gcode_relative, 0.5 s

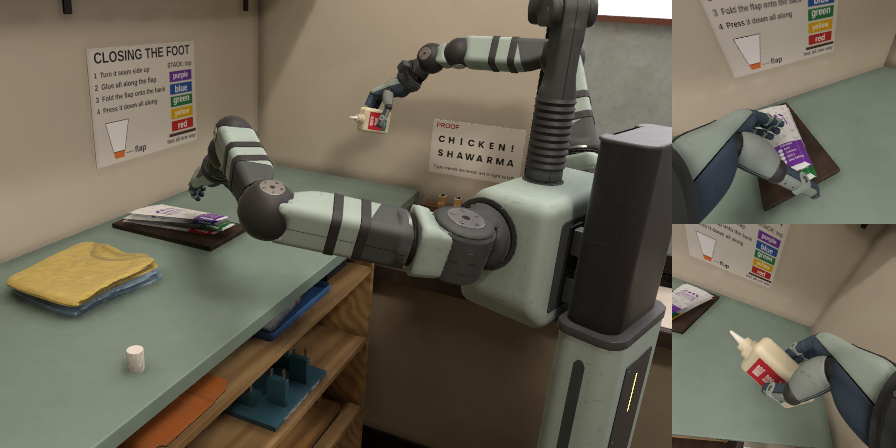R 582 -142 1034, -1 41 -91, 100 -1 -1, 23, tips 13 17 105, 18 54 106, 3 53 105, -11 52 103. L 649 258 909, 23 -58 -78, -93 -37 0, 81, tips 12 10 103, 17 -89 104, 4 -86 105, -11 -87 103. Base. Camera -433 990 1331, 66 -66 -35, -70 -72 4

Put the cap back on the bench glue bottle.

T1 G91 G1 X0.0 Y0.0 Z0.0 A0.0 B0.0 C0.0 S8.1
T2 G91 G1 X-10.5 Y-0.1 Z-4.8 A7.2 B0.6 C-7.3 S60.9
T2 M100 (thumb) 0.0 -13.8 0.7
T2 M100 (index) -0.5 14.1 0.7
T2 M100 (middle) -0.4 14.5 0.2
T2 M100 (ring) 0.0 8.6 -0.4
